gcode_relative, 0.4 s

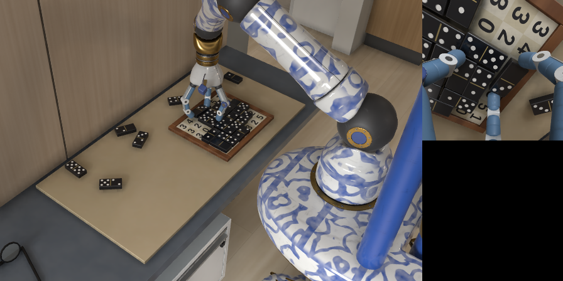R 518 -114 40, -10 11 -99, 99 0 -10, 68, tips 0 -44 147, 35 22 146, -35 22 146. Base. Camera -147 835 995, 41 -61 -68, -80 -60 5

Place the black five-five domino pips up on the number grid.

G91 G1 X0.2 Y0.0 Z9.1 A0.0 B0.0 C0.0 S72.5
M100 (index) 2.0 0.0 0.0
M100 (middle) -2.9 0.4 0.1
